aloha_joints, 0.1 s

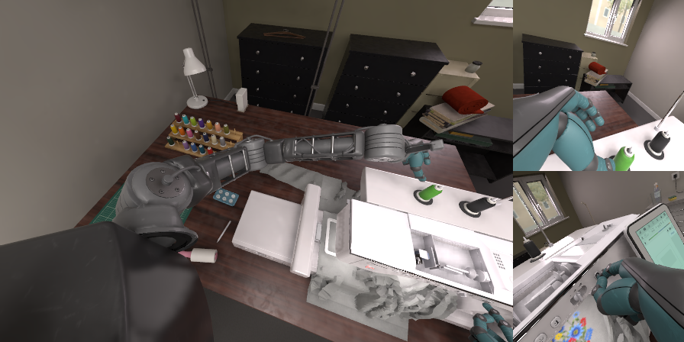R joints 44 42 -55 90 -130 27 -104, 670 -110 285, 20 80 -56, 97 -23 1, 0, tips 32 78 94, 29 110 122, 6 40 64, -9 37 58. L joints 50 38 -35 98 26 -68 97, 717 222 443, 53 -54 -65, -72 -70 -1, 50, tips 15 -14 124, 24 -79 125, 6 -79 125, -10 -41 66. Torso joints 452. Base. Camera 179 69 846, 15 55 -82, 97 -26 0
[0.865, 0.656, -0.618, 1.704, 0.449, -1.182, 1.692, 0.52, 0.015, -0.014, 0.124, 0.024, -0.079, 0.125, 0.006, -0.079, 0.125, -0.010, -0.041, 0.066, 0.774, 0.726, -0.959, 1.572, -2.264, 0.479, -1.818, 0.00, 0.032, 0.078, 0.094, 0.029, 0.110, 0.122, 0.006, 0.040, 0.064, -0.009, 0.037, 0.058, 0.452, 0.000, 0.000, 0.000]

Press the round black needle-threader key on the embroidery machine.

[0.866, 0.656, -0.617, 1.702, 0.449, -1.181, 1.690, 0.52, 0.015, -0.014, 0.124, 0.024, -0.079, 0.125, 0.006, -0.079, 0.125, -0.010, -0.041, 0.065, 0.782, 0.706, -0.960, 1.555, -2.273, 0.482, -1.816, 0.00, 0.032, 0.078, 0.094, 0.029, 0.110, 0.122, 0.005, 0.040, 0.064, -0.009, 0.037, 0.058, 0.452, 0.000, 0.000, 0.000]
